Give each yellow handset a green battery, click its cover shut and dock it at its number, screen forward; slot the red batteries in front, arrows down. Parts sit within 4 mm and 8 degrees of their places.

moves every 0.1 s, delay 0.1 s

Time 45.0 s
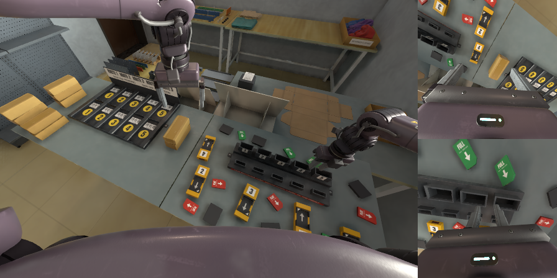C555 R612652316496600500598504481025e627553250 L477585341500600500400500500110e424505288 E500554

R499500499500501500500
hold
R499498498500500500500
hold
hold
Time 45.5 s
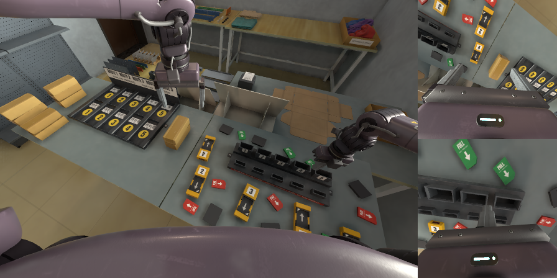C555 R612652316496600499598504480000e627553249 L477585341500600500400500500110e423505288 E500554

hold
R501497503500499500540
R505496508500496500540
R513499515501486499540
R521503521501476498540
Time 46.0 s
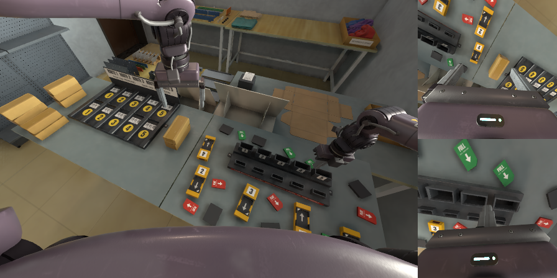C555 R614651319496600499599504486006e626552253 L477585341500600500400500500110e423505288 E500554

R525510522501471498537
R525516520501470498500
R521523516501473498500
R516527511501479498500
R509524505501487499500
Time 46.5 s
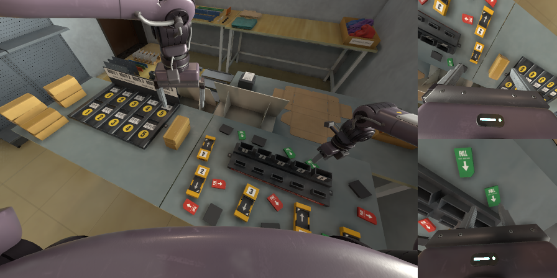C555 R627661330499600499593501537051e620555266 L477585341500600500400500500110e423505287 E500554

R503518501501495499500
R500510499501499499500
R499504499
hold
hold
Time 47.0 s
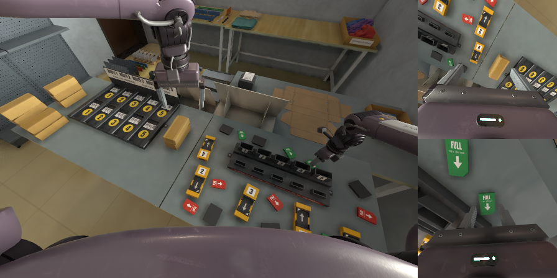C555 R629668331500600500590500544051e619558268 L477585341500600500400500500110e423505287 E500554

R499499499
hold
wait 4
R499508499500501500500
R499517499
R499519498500501500500
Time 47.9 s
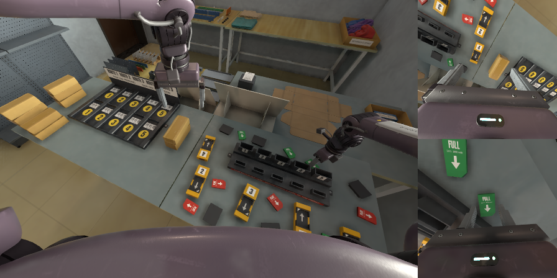C555 R629672331500600500590500543051e618560270 L477585341500600500400500500110e423505288 E500554

R499514499501501500460
R499507499501500500460
R499501499500500500460
hold
hold
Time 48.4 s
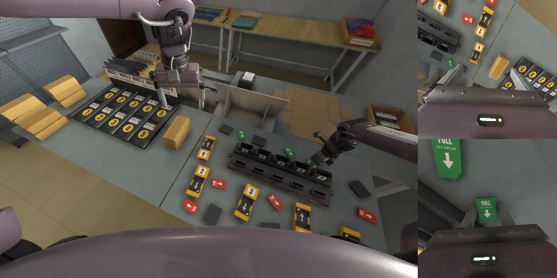C555 R629677331500600500591500542042e617562271 L477585341500600500400500500110e423505287 E500554

R499499498500500500460
R499498499500500500490
R499493499500500500490
R498484500501500500490
R495468505e503484499
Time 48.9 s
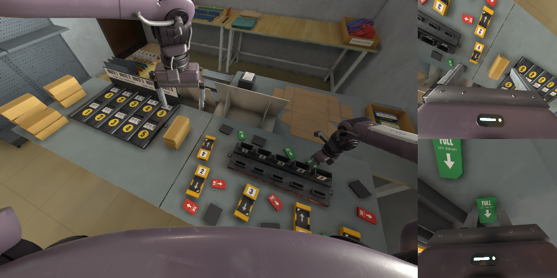C555 R629674331500600500591500542041e618560270 L477585341500600500400500500110e423505287 E500554

R489455510
R474454505
R459461495499500499500
R450472484
R446484475499502501500
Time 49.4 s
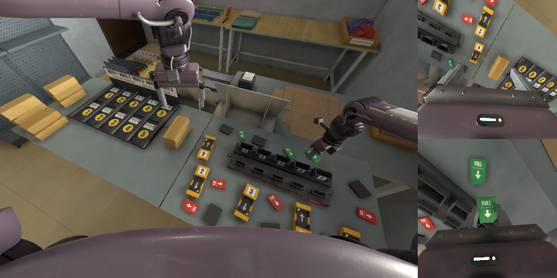C555 R616654332500600501591499542041e621552265 L477585341500600500400500500110e423505287 E500554

R445493470499506501500
R445497469499509502500
R446501467499513502500
R447504465499516503500e501502500
R447506465499518503500e499502503
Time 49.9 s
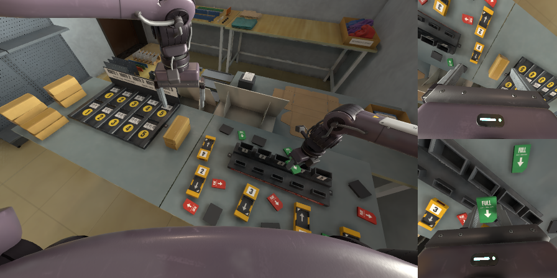C555 R584652314497600499597503523041e624552259 L477585341500600500400500500110e423505288 E500554

R448508465499520503500e497504508
R448510465498522503500
R449511465498523503500
R450512465498524503500
R451514466497524504500
